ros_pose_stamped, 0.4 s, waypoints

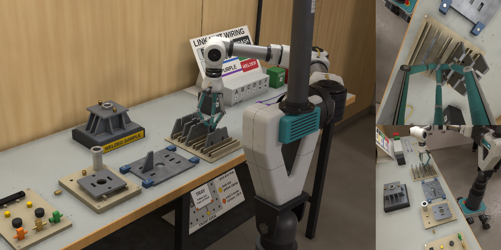R 526 -210 72, 0 0 -100, 100 8 0, 5, tips 0 -12 199, 6 5 198, -6 5 199. Base. Camera -667 916 868, 69 -58 -44, -64 -77 2
pose: {position: {x: 0.5261, y: -0.2097, z: 0.0722}, orientation: {x: 0.677, y: 0.736, z: 0.001, w: 0.002}}
gripper: {position: 0.0054}
thumb: {thumb_x: 0.0000, thumb_y: -0.0121, thumb_z: 0.1991}
index: {index_x: 0.0059, index_y: 0.0049, index_z: 0.1981}
middle: {middle_x: -0.0058, middle_y: 0.0048, middle_z: 0.1987}
base: {forward: 0.0000, left: 0.0000, turn_left: 0.000}

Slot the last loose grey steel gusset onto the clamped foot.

pose: {position: {x: 0.5255, y: -0.2093, z: 0.0782}, orientation: {x: 0.677, y: 0.736, z: 0.001, w: 0.002}}
gripper: {position: 0.0109}
thumb: {thumb_x: 0.0000, thumb_y: 0.0074, thumb_z: 0.1915}
index: {index_x: -0.0107, index_y: -0.0076, index_z: 0.1893}
middle: {middle_x: 0.0129, middle_y: -0.0092, middle_z: 0.1888}
